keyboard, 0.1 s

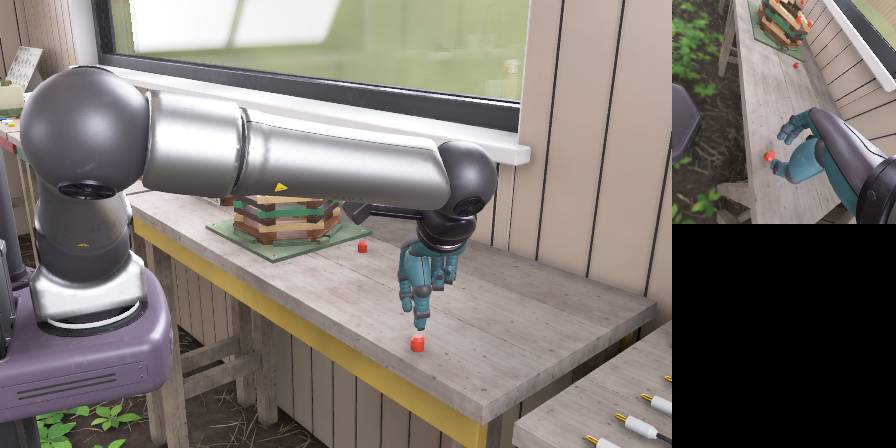R 102 367 731, 0 100 1, -5 -1 100, 31, tips 15 24 124, 23 70 125, 6 70 125, -10 40 66, -22 39 60. Base. Camera 422, 0 32 95, 100 1 0

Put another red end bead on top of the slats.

> x1
